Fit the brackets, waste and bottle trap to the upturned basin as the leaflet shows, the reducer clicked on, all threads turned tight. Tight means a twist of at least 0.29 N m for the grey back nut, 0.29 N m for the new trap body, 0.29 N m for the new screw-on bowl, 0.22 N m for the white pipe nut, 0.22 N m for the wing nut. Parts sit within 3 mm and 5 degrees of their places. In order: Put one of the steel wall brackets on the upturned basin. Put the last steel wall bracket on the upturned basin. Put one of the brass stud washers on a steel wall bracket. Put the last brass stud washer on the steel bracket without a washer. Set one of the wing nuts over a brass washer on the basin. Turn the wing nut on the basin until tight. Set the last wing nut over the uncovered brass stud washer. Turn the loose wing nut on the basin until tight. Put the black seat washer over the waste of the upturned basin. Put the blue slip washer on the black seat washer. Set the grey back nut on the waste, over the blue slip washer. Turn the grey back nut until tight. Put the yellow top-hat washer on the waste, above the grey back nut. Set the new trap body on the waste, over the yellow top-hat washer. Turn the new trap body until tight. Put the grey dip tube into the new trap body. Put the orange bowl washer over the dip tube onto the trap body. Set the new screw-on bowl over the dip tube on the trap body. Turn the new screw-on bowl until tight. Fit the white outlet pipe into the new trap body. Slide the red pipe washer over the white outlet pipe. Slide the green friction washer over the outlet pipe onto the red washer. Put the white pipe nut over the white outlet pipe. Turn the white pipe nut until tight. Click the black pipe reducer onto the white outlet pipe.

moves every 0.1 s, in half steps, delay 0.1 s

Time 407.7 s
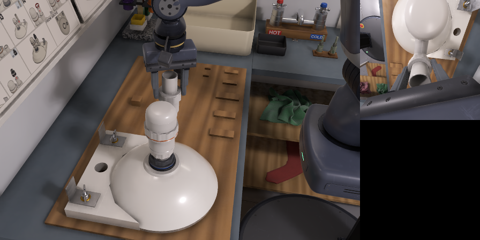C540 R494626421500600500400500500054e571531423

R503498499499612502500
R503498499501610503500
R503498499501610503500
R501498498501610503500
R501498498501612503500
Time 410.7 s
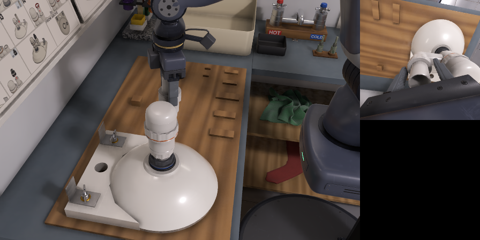C540 R494626421500600500525500403065e571532423

R503498502500412500500
R503498499500392500500
R503498499500390500500
R502498501500388500500
R502498501500388500500
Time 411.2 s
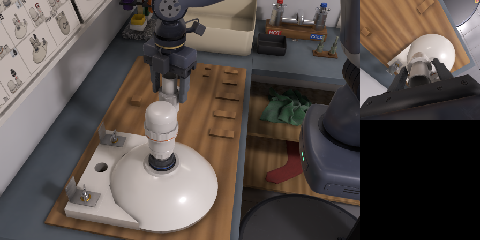C540 R494626421500600500589500455065e571531423

R502500501500388500500
R502500501500390500500
R502498501500390500500
R502498501501388498500
R502498501501388498500
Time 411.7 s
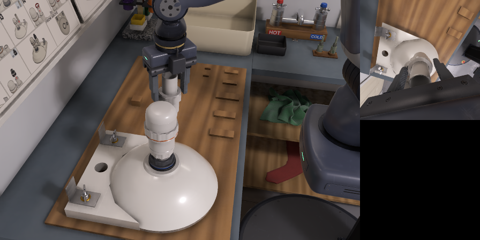C540 R494626421500600500578500563065e571531423

R502500501500388500500
R502500501500390500500
R502498501500388500500
R502498501501388498500
R503498502501390498500
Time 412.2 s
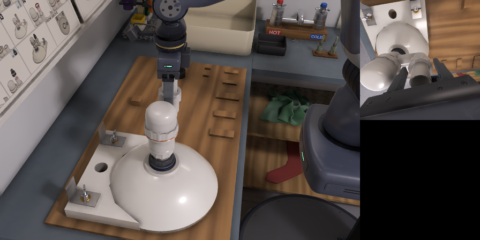C540 R494626421500600500484500599065e571531423

R502500501500390500500
R502500501500390500500
R502498501500390500500
R502498501501390498500
R502498501501390498500
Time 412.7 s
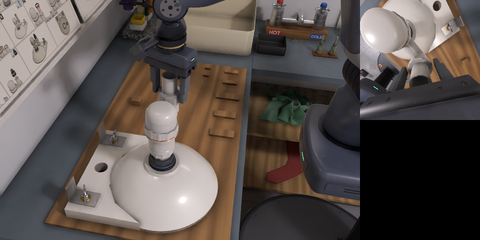C540 R494626421500600500407500536065e571531423

R502500501500388500500
R502498501500388500500
R502498501500388500500
R502498501500390500500
R502500501500390500500
